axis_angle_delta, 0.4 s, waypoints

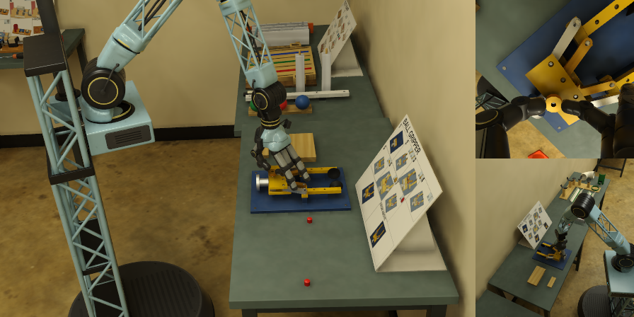R 527 -236 81, 1 1 -100, 49 -87 0, 22, tips 0 -25 157, 30 114 166, 0 20 159, -30 108 170. Camera -23 -1739 1113, 24 82 -52, 95 -32 -7

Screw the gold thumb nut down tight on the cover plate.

position: -0.1 0.1 -0.2; rotation: 0.00 0.00 -1.00 50.0; gripper: 0.7; thumb: 0.0 0.2 -0.1; index: 0.0 -0.2 0.1; middle: 0.0 -0.3 -0.1; ring: 0.0 -0.3 0.1
